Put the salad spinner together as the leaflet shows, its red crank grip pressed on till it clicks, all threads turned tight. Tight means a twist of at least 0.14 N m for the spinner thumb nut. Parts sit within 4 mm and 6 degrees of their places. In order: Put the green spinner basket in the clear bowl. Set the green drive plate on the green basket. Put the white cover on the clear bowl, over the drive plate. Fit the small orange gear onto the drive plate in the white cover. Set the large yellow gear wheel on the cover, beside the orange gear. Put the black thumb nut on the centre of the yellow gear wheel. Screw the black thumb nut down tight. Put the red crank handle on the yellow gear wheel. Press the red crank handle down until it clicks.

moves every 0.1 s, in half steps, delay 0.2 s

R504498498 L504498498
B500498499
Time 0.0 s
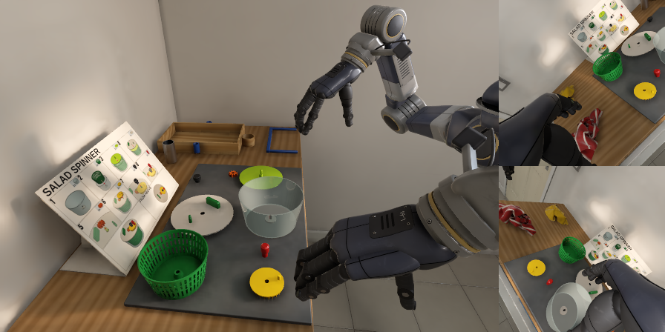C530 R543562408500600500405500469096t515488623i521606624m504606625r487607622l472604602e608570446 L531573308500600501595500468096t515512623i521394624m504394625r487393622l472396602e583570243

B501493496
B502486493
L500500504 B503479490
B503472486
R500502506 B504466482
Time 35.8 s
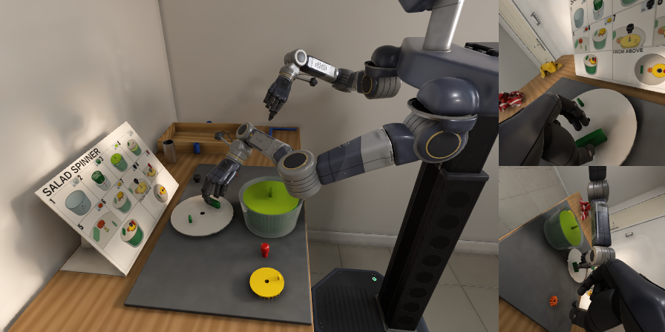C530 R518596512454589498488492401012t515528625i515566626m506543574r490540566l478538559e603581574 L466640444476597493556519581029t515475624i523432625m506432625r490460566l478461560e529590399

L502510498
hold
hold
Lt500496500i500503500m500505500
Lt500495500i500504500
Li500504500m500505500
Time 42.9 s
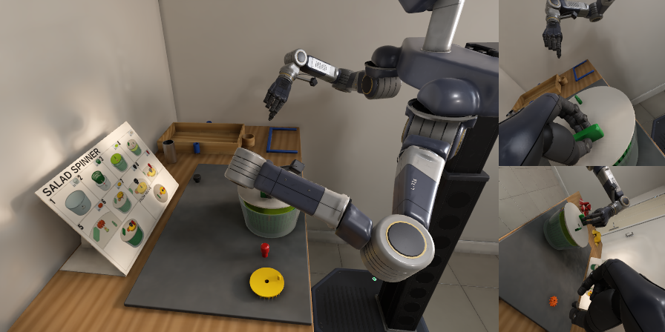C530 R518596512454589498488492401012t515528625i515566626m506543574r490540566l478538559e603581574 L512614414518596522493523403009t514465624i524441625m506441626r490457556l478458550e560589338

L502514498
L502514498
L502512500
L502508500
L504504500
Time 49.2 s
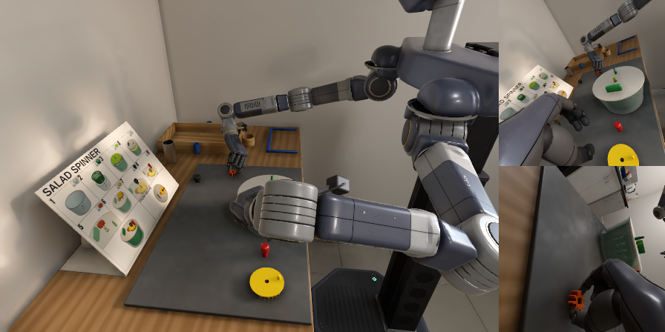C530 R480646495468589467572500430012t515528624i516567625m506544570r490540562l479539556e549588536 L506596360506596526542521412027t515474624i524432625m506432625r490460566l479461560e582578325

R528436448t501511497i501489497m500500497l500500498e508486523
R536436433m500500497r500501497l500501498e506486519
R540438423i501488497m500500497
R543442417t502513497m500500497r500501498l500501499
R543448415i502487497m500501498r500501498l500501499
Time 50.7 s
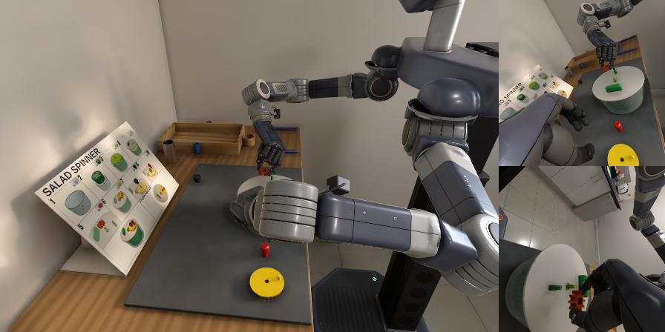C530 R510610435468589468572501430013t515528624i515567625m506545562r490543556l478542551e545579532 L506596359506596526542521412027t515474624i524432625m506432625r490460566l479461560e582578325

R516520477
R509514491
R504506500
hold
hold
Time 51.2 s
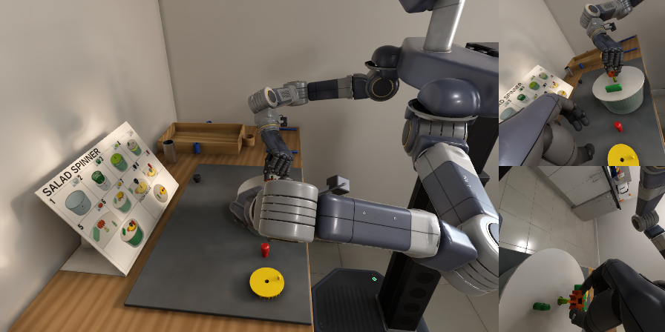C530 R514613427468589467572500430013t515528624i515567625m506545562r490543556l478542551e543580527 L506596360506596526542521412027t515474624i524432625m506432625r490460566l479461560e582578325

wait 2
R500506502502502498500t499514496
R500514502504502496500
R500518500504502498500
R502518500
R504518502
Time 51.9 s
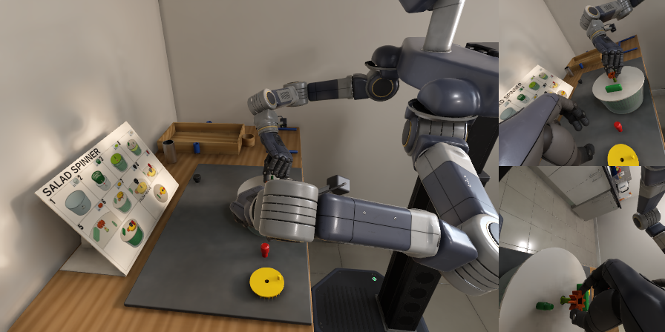C530 R514615428469590469571500430013t514528624i515567625m506545562r490543556l478542551e543580527 L506596360506596526542521412027t515474624i524432625m506432625r490460566l479461560e582578325

R504518502
R502516502
R502512502
R502506502
hold
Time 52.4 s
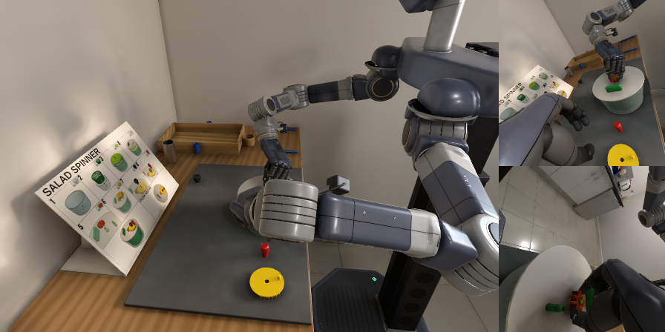C530 R514620427469590470571501429013t514528624i515567625m506545562r490543556l478542551e543583526 L506596360506596526542521412027t515474624i524432625m506432625r490460566l479461560e582578325

hold
Lt500501500i499498501m500501500
Lt500509502i498489503m499509494
Lt500522502i496476502m499519478
Lt500532499i494469498m499521463
Lt500529497i496474496m499512461
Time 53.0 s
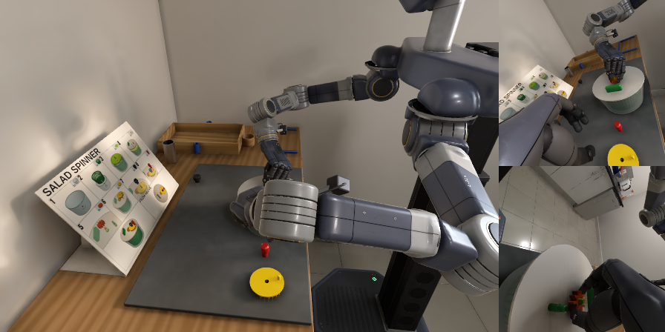C530 R514621427469590470571501429013t514528624i515567625m506545562r490543556l478542551e543583527 L506596360506596526542521412033t515479626i523425628m506438622r490460566l479461560e582578325

Lm500505475
Lt501508498i497495498m501502489
Rt502514496 Lm501501494
hold
Li499499500
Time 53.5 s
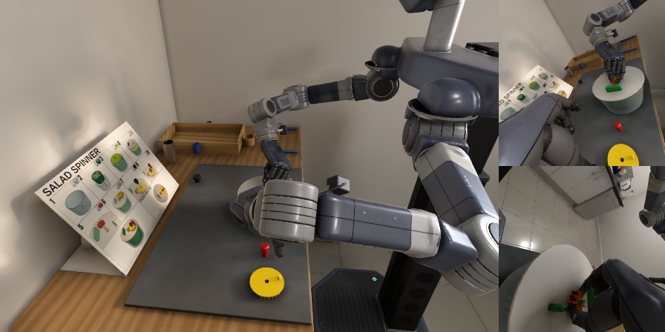C530 R514621427469590470571501429013t514528624i515567625m506545562r490543556l478542551e543583527 L506596360506596526542521412071t515512623i517395624m505456578r490460566l479461560e582578325

Rt501512497i502487497 Lt499497501i499502501
Rt500506499i501494499 L503510506496508504500t500497501
R502498502t500499500i500501500 L505526512491520511500t500497501i500503501
Rt500498500i500502500 L507540515489526515500
R502496500t500497500i500503500 L509544513489528517500
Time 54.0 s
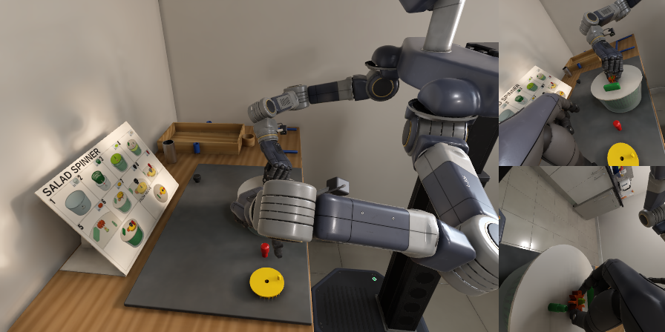C530 R514621428469590470571501429014t514528624i515567625m506545562r490543556l478542551e543583527 L506598360505597523538520410069t515510624i515396624m506456574r490460566l479461560e582578325

R504482500t500497500i500503500e496484500 L509546513488530519500e498518506
R504464502t500492500i500507500m500499504r500499502l500499501 L507548513488530519500e500514504
R505454518500506500500t500494500m500498507r500498506l501498505 L507548511490528519500
R507450543500514500500t501496500i501503500m500499509r500499504l500499504 L509548511492528519500
R506452571500520500500r501497504l501498504e527480564 L509548513492528521500
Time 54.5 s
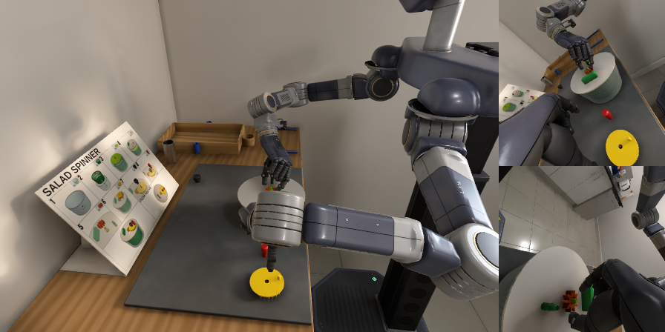C530 R514616428468590470570501429023t514521625i515574625m506544565r490542557l478541551e543581527 L507611363494599513509513401067t515509624i515398625m506456574r490460566l479461560e582584327

R509456591500524500500i500499500m500500504r501498504l501498503e540480580 L509550513494528522500
R512462601500526500500m500500503l501499503e551486584 L509550511496528522500
R512468601500524500500r500500502e558494579 L507550509496528522500
R510472601500524500500r499500502l500500501e562498571 L507550507496528522500
R510474603500526500500l500500501e569498568 L507552507498528522500
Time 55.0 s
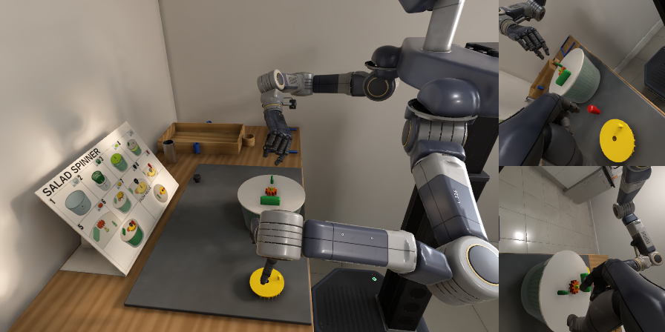C530 R515604450463590477554501416026t515519625i515575625m506543574r491539564l479538558e551576545 L508625365477597511481507402067t515509624i515398625m506456574r490460566l479461560e584592329

R509478605500526498500r500501501l500500501e571494562 L507550507500526520500
R509478605500524498500r500501501e572496554 L507544507503524518500
R509480605500524500500e576500548 L504526504501516512500
R510480603500524500500e575502540 L502510502
R510484599502524500500e570502532
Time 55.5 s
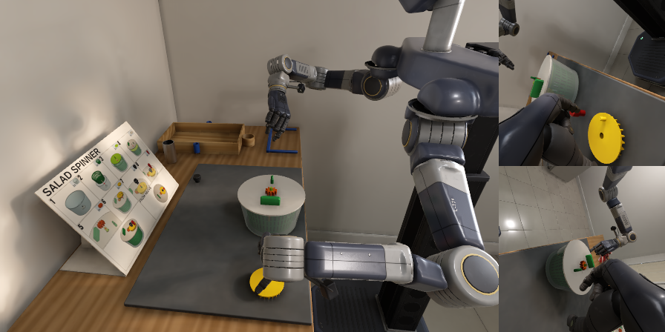C530 R516598478459590486533501406026t515519625i515575625m506543574r490540566l479539559e570575563 L508638367463591518457501410067t515509624i515398625m506456574r490460566l479461560e587600332

R508488593502522500500e564502525
R507492581500520500500e557502519
R506494571500516500500e549506514
R505502557500514500500e539506509
R504510545500512498500
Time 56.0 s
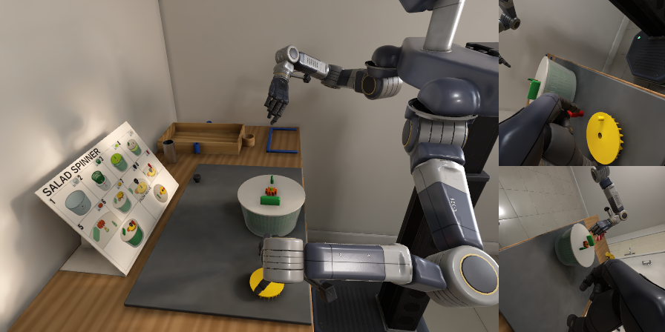C530 R518594504456590495513501401026t515519625i515575625m506543574r490540566l479539559e589576572 L508638367462591518456500410067t515509624i515398625m506456574r490460566l479461560e587600332

R504508526502508498500
R503502510
hold
hold
hold
hold
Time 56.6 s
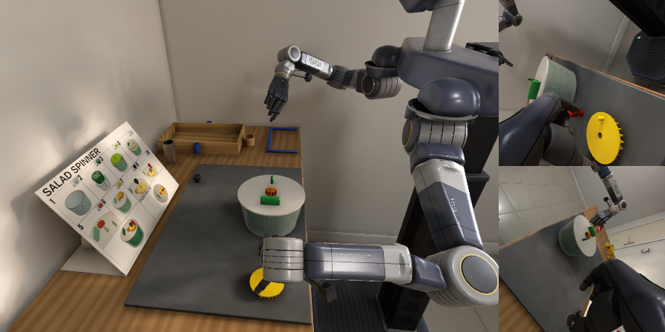C530 R518596512457590499505501400026t515519625i515575625m506543574r490540566l479539559e596577574 L508638367462591518456500410067t515509624i515398625m506456574r490460566l479461560e587600332

R502500498 L502498498
R500500498
L502500498
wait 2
L502514500502500502500
L502528502
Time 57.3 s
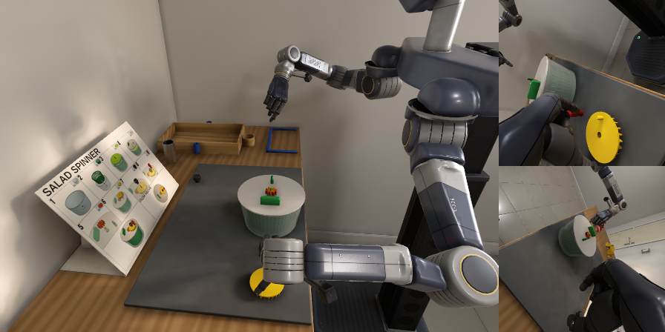C530 R518596512457590499506501400026t515519625i515575625m506543574r490540566l479539559e596577574 L508638367462591518456500410067t515509624i515398625m506456574r490460566l479461560e587600332

L502532502
L502528500
L502522500
L502518500
hold
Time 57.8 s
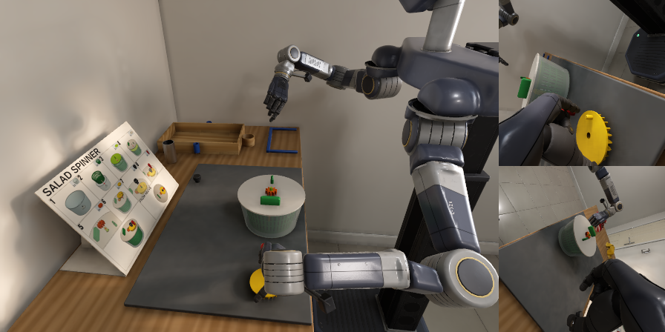C530 R518596512457590499506501400026t515519625i515575625m506543574r490540566l479539559e596577574 L508645367462590519456500410067t515509624i515398625m506456574r490460566l479461560e588604334

L502502500
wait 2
Lt500495500i500507500
hold
Lt500495500i500506500
Lt500495500i500506500
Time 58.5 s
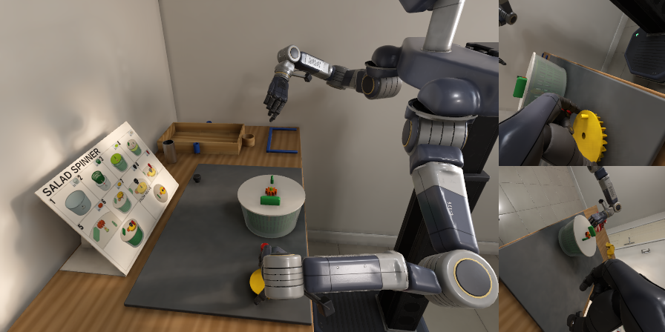C530 R518596512457590499506501400026t515519625i515575625m506543574r490540566l479539559e596577574 L508647367462590519456500410062t515506625i515402625m506456574r490460566l479461560e588605335

Lt500495500i500507500
Lt500495500i500507500
Li500504501
Lt500489501i500509501m500500497r500500498l500500498
Lt500484501i501515501r500500497l501500497
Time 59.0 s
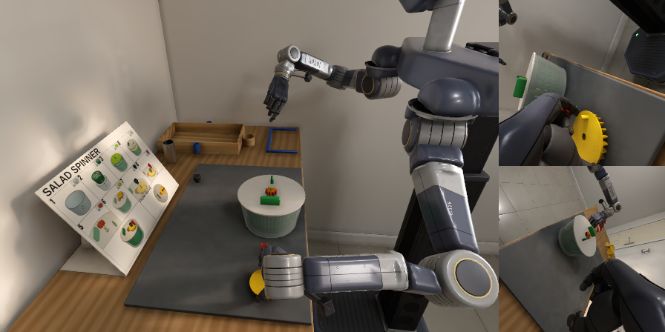C530 R518596512457590499506501400026t515519625i515575625m506543574r490540566l479539559e596577574 L508647367462590519456500410055t516502624i515408625m506456574r490460566l479461560e588605335

Lm500500497
L502490500t500484501i501516500m500500497r500500497l501499497
L502474500500498500500i500516500m500500497r500500497e501486492
L504454504500488500500m500500497l500500498e509484489
L505434512500478500500m500500497r500500497l500500498e517488489
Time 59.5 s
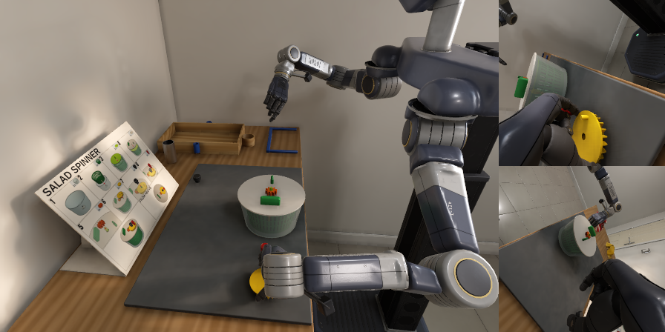C530 R518596512457590499506501400026t515519625i515575625m506543574r490540566l479539559e596577574 L508646367462590519456500410053t515501624i516409625m506456570r490460562l479460556e588605335

L506422525500470500500e521490490
L507416539500466500500m500500497r500499497l500499498e521490492
L508420553500462500500e517492493
L509428567500462500500m500500497l500499498e509490493
L510436575502462500500m500499498r499499499e499486492
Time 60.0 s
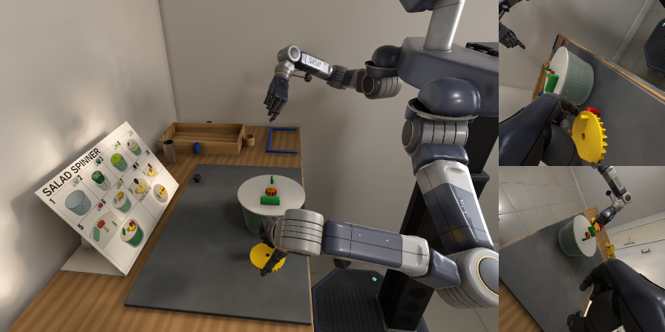C530 R518596512457590499506501400026t515519625i515575625m506543574r490540566l479539559e596577574 L509627373458591508480500402053t515501624i515409625m506456566r490459558l479460553e593601332

L511442581502462500500e487482493
L513450587502464500500e472480494
L513458591502462502500r500499499l500499499e456472494
L512466593502462500500e434466499
L512470593500462500500e409462509
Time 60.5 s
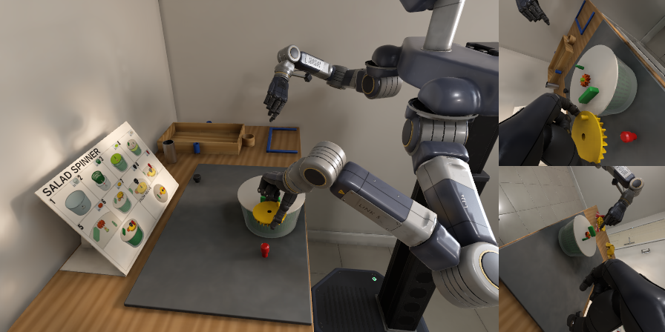C530 R518596512457590499506501400026t515519625i515575625m506543574r490540566l479539559e596577574 L511611394458590493515500401054t515501624i515409625m506455563r490458557l478459551e590596330

L512476595500462500500e388458525
L512482597502462500500e374456546
L512488597502462500500e366460567
L512496593502462500500e368462594
L511504585502466500500e387472601
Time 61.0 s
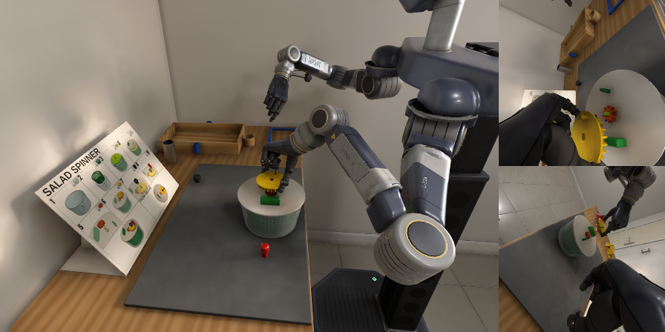C530 R518596512457590499506501400026t515519625i515575625m506543574r490540566l479539559e596577574 L513605420462590479548500412054t515501624i515409625m506455563r490457556l478458550e564585334

L510512573502472500500e416484599
L508522553500476500500e443496582
L505530533500480502500e467504558
L505526516502488500500
L504512504502494500500
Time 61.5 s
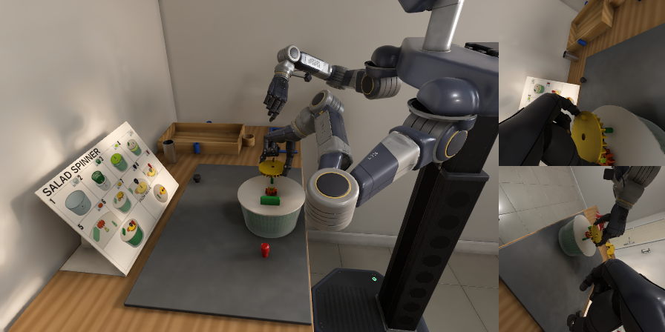C530 R518596512457590499506501400026t515519625i515575625m506543574r490540566l479539559e596577574 L515609439469590470570500429054t515501624i515409625m506455563r490457556l478458550e537579359

hold
hold
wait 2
L502498498
hold
hold
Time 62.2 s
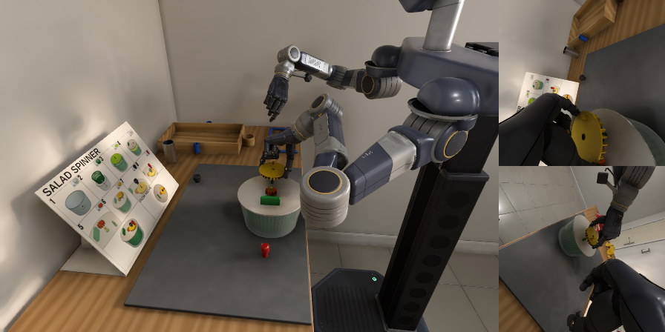C530 R518596512457590499506501400026t515519625i515575625m506543574r490540566l479539559e596577574 L515611440470590469573501432054t515501624i515409625m506455563r490457556l478458550e535580363

L500504498
L498510498498500498500
L500516498
L502520498
L502520498
L502518498
L502518498
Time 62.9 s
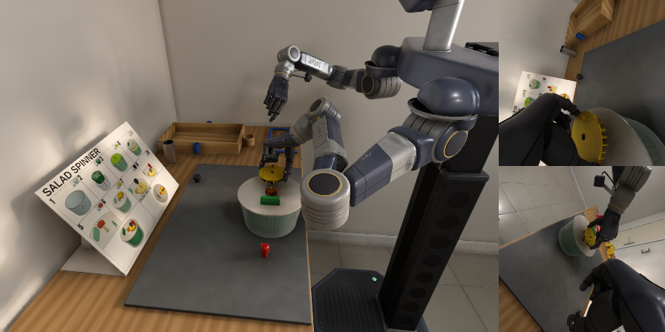C530 R518596512457590499506501400026t515519625i515575625m506543574r490540566l479539559e596577574 L515615440472590468573499432054t515501624i515409625m506455563r490457556l478458550e535582362

L502516498
L502514498
L502512498
hold
hold
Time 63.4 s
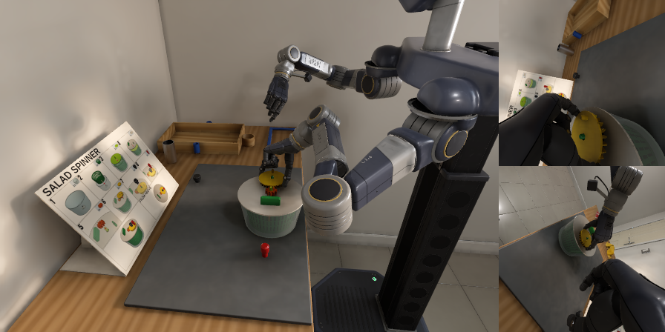C530 R518596512457590499506501400026t515519625i515575625m506543574r490540566l479539559e596577574 L515619440471590468573499432054t515501624i515409625m506455563r490457556l478458550e537585362

hold
Rt500499500i500502500m500500501
Rt500493501i502509501m499501511
Rt500482501i504520501m498514534
Rt500474499i506522500m499544547
Rt500477497i506518498m501558537
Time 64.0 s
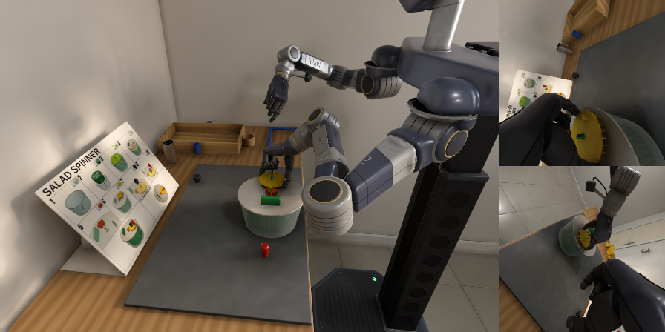C530 R518596512457590499506501400033t515515625i516581626m506543581r490540566l479539559e596577574 L515620440471590468573499432054t515501624i515409625m506455563r490457556l478458550e537585362

Ri505512498m502542516
Rm501525502
hold
Rt500499500
hold
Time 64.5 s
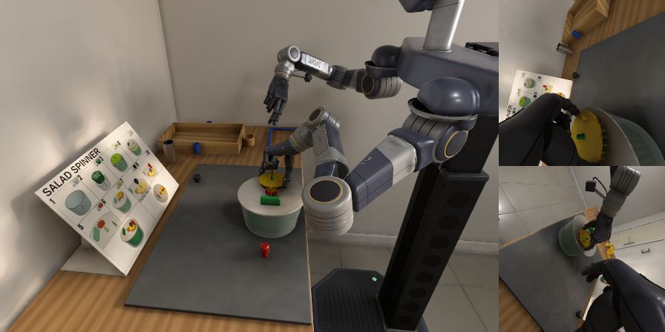C530 R518596512457590499506501400096t515489623i523606624m506603626r490540566l479539559e596577574 L515620440471590468573499432054t515501624i515409625m506455563r490457556l478458550e537585362

Rt500503501i500496501m500499499 Lt499485501i501513500
R489496493500506498500t500517502i500487501m500490500 Lt500493501i501506501
R469496485500516496500i500486501m500488500 L500498498t500501500i500499500
R448504478499526492500t500514500i500488500m500488500 L500496498t501502500i500498500
R436518471499532490500t500511500i500489500m500488500e445478487 L500496498t500503500i499498500
R430526470499534490500t500512500i500489500m500488500e441478483 L502484498t500504500i500497500
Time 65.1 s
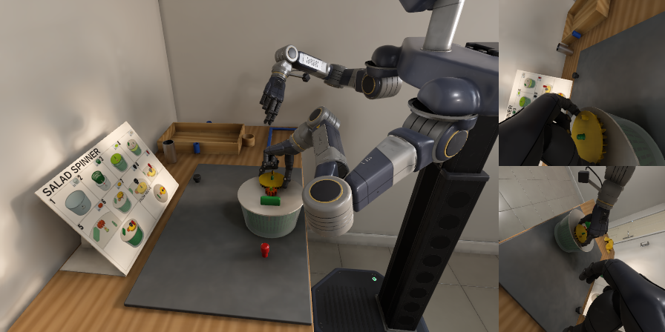C530 R513596510459591502497501400076t515503625i523592626m506596625r490540566l479539559e593576573 L515620440471590468573499432056t515502624i515408625m506455563r490457556l478458550e537585362

R430530470497534490500t500508500i500489500m500488500e440482479 L502470498502500500500t500508499i500491499m500501504r500502502l500501501
R430532472497536490500t500505500i500490500m500488500e438486475 L502464496508496495500t500505500m500500506r500502506l501502505e501488492
R430534472497536490500t500503500i500495500m500495500e440492471 L499468490517488485500t500502500i500494500m500500506r500500505l500502504
R432536472495536492500i500496500m500495500e441492467 L495476482522484480500m500500506r500500503l501501506
R432538470495536492500t500503500 L496482474524484480500m500501505r500500502
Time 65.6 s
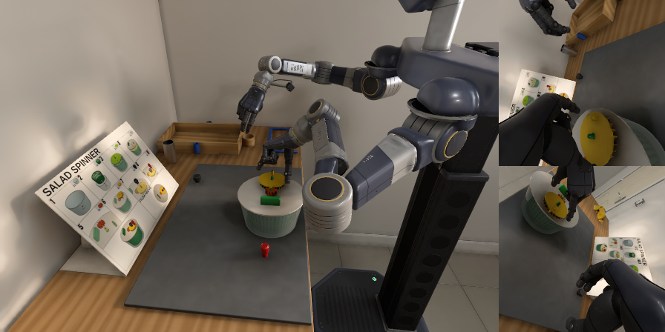C530 R492605502473596512463501407045t515516625i523575626m506576625r490540566l479539559e574570566 L515613440477594473576500435069t515510624i515397624m506456569r490459561l478460554e537583360

R432536472495536492500t500501500m500499500 L496486470526482482500m500501504r500500502l501501504
R432538474493536491500t501506499i500497499m500497499r500500499 L497490468526482482500r500500502l500500502
R432540474493536491500t500501500i500499500m500499500r500500501 L497494468526484482500r500500502
R434540475493534493500t500501500i500501500r500500501e450506450 L495494467527484484500r500500502l500500501
R434540476491534493500e452510446 L495496467527484484500
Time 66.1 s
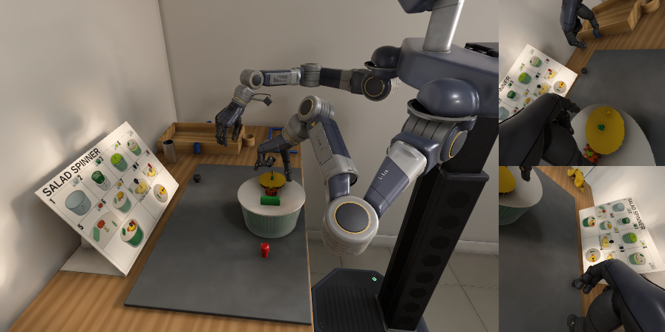C530 R475614495486598513437501423038t515520624i523572625m506573625r490540566l479539559e562570557 L514611433495600492585500447067t515509624i515397625m506457574r490459563l479461559e545590352

R436542477490536495500e453512442 L497498468527484484500r500501501
R436544477490536495500r500500499e453514436 L498498470527482486500r500501501
R436544479490536495500 L499498468527482488500
R441544481490534497500 L499500468529484488500
R449542482490530497500 L497502468529484488500e559540493
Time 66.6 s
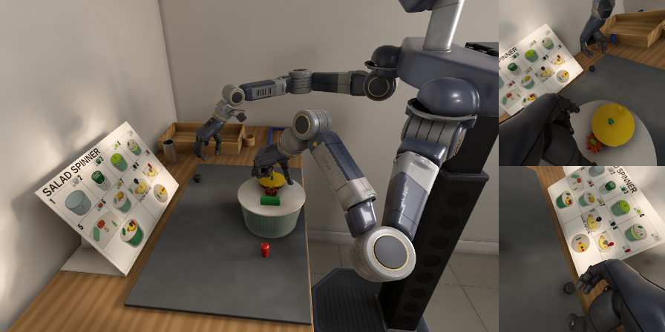C530 R457626488496600507415500447039t515520624i523574625m506574625r490540566l479539559e549572542 L513610426508598519592500461067t515509624i515397625m506457574r490460566l478461560e559600345

R459538487492526497500 L499502468529484490500
R471534490494522500500 L499502468529484490500
R484524495496514500500 L498504470529482492500
L500506470529482492500
R502500502500502502500 L500510472531484492500
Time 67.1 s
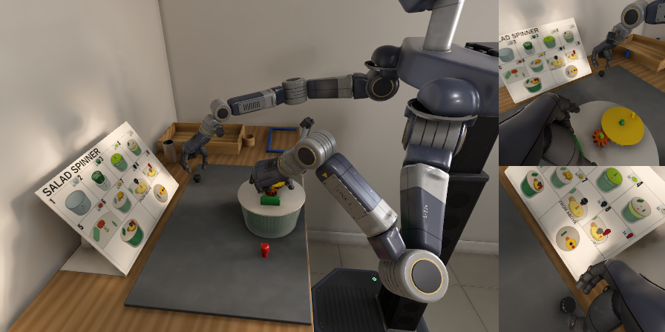C530 R446637484500600500405500470039t515520624i523574625m506574625r490540566l479539559e541577526 L512610418512587547597500476067t515509624i515397625m506457574r490460566l479461560e576612344

L500514476531484494500
L501512484520488498500
L502504494508496499500
hold
hold
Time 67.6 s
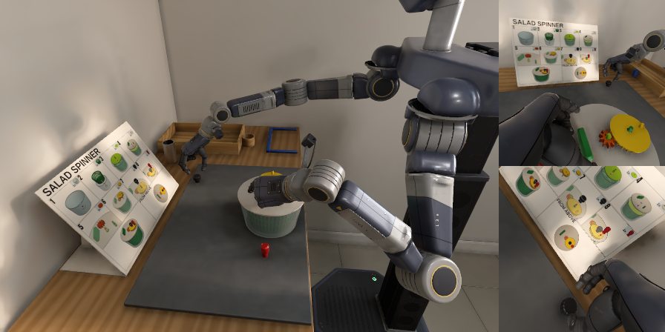C530 R445637484500600500404500471039t515520624i523574625m506574625r490540566l479539559e541577524 L512612412507573568599500489067t515509624i515397625m506457574r490460566l479461560e591625353

hold
hold
R504496500 L504500502
R504496502 L504500504
hold
hold
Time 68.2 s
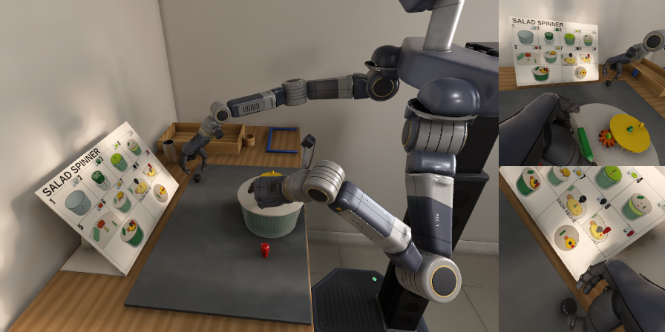C530 R445637484500600500404500471039t515520624i523574625m506574625r490540566l479539559e541577524 L512613412508573568599500489067t515509624i515397625m506457574r490460566l479461560e592625353

hold
R504508500 L502508500t500493501i500508501
R504520500 L504516502500498502500t500488501e511508507
R502526500 L504522502t500489500i500506500e515510511
R502524500 L502524500t500498500i500504500
R504522500 L502522500t500499499i500504500
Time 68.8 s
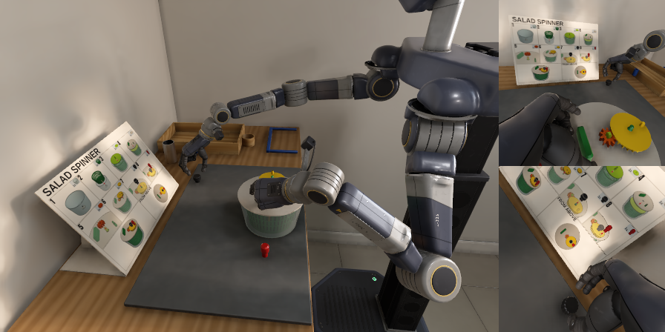C530 R445639484500600500404500471039t515520624i523574625m506574625r490540566l479539559e541579524 L512615413507573568599500489058t515503625i515404626m506457574r490460566l479461560e593626354

R504518500 L502518500t500497500i500505501l500500499
L502510500t500499500i500502500l501500500
Lt500497500i500504500
Lt500493500i500508500m500500498r500499498l500500498
Lt500498500i500501500m500499500r500499500l499500500
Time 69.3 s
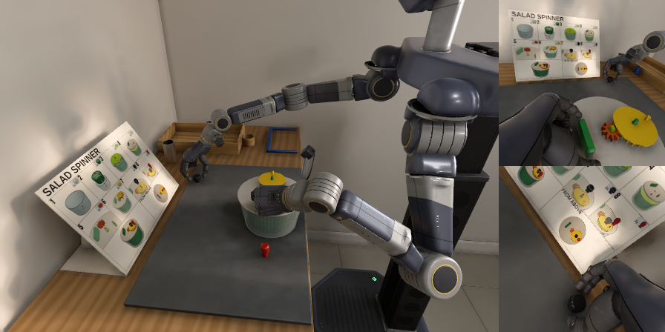C530 R445645484500600500404500471039t515520624i523574625m506574625r490540566l479539559e541581523 L512620413507573568599501489048t515497625i515410626m506457574r490460566l479461559e596629358

Rt500504500i500496500m500496500 Lt500498500i500501500m500500501r500500501l500500501
Rt500505500i500495500m500495500 Lt500497500i500503500
Rt500505500i500495500m500495500 Lt500497500i500503500l501500500
Rt500504500i500495500m500495500 Lt500497500i500503500
Rt500504500i500495500m500495500 Lt500497500i500503500
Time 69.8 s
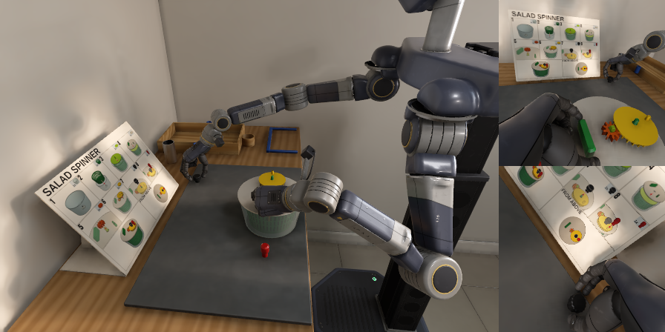C530 R445645484500600500404500471032t515523624i523570625m506570625r490540566l479539559e541581523 L512620413507573568599500490040t515491625i515416626m506457574r490460566l479461560e596629358

Rt500504500i500495500m500495500 Lt500497500
R504500500t500499500i500495500m500499500 Lt500497500i500504500
Rt500505499i500498499m500498499 Lt500497500i500500499
Rt501513496i499496498m500495497r500500498l500501498 Lt500501500i500501500
Rt502520495i499494498m500492497r500500497l501500497 Lt500493499i500508499m500500499r500500499l500500499
